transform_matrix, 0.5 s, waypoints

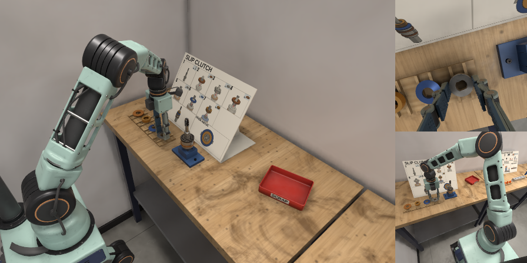R 475 228 39, 0 0 -100, 2 -100 0, 45. Base. Camera 63 -564 722, 47 63 -61, 80 -60 0
matrix: 1.000 0.017 0.001 0.475 0.017 -1.000 0.001 0.228 0.001 -0.001 -1.000 0.039; gripper: 0.045
base: 0.000 0.000 0.000

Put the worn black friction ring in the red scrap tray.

matrix: 1.000 0.017 0.002 0.476 0.017 -1.000 0.001 0.226 0.002 -0.001 -1.000 0.039; gripper: 0.060
base: 0.000 0.000 -0.001
